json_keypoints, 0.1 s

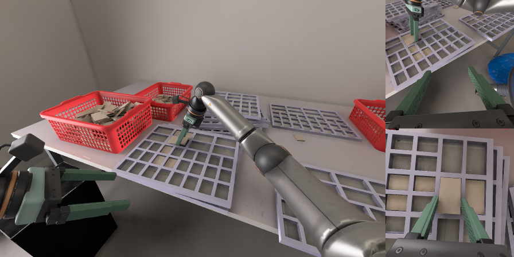R 629 -204 832, 28 29 -91, 73 -68 1, 48. L 382 29 928, 20 -78 -60, -97 -26 2, 80. Camera 122 -36 1213, 78 -34 -53, -40 -92 0
{"right": {"points": [595.3, -238.7, 941.4, 604.4, -180.4, 831.5, 653.9, -226.9, 831.9]}, "left": {"points": [357.8, 122.3, 999.7, 333.3, 16.0, 928.9, 429.9, 41.8, 927.4]}}

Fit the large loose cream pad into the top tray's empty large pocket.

{"right": {"points": [596.0, -239.1, 935.9, 607.3, -182.7, 826.1, 652.8, -225.4, 826.5]}}
